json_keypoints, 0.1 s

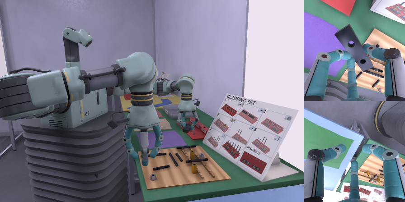R 481 -301 210, 0 0 -100, -43 90 0, 40, tips 0 -29 147, 24 14 147, -24 14 147. L 479 299 102, 0 0 -100, 100 -5 0, 21, tips 0 27 146, 6 -12 140, -6 -12 140. Base. Camera 707 -835 486, -34 92 -20, 94 34 -3
{"right": {"points": [481.4, -301.5, 330.2, 494.2, -328.5, 210.1, 468.5, -274.1, 210.2], "thumb": [0.0, -28.5, 146.6], "index": [24.1, 13.9, 146.7], "middle": [-24.1, 13.9, 146.7]}, "left": {"points": [479.5, 299.0, 222.1, 499.6, 297.7, 102.1, 459.1, 299.7, 102.1], "thumb": [0.0, 27.5, 146.4], "index": [5.8, -12.4, 140.1], "middle": [-5.9, -12.3, 140.3]}, "base": [0.0, 0.0, 0.000]}

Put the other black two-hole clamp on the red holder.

{"right": {"points": [481.3, -301.6, 330.3, 494.0, -328.4, 210.2, 468.4, -274.1, 210.3], "thumb": [0.0, -29.0, 146.6], "index": [23.8, 14.3, 146.8], "middle": [-23.8, 14.3, 146.8]}, "left": {"points": [478.5, 343.1, 222.8, 491.0, 344.3, 102.7, 465.5, 341.3, 102.8], "thumb": [0.0, 0.5, 133.4], "index": [-5.2, 3.6, 130.1], "middle": [6.1, 3.6, 129.3]}, "base": [-0.1, -0.1, 0.000]}
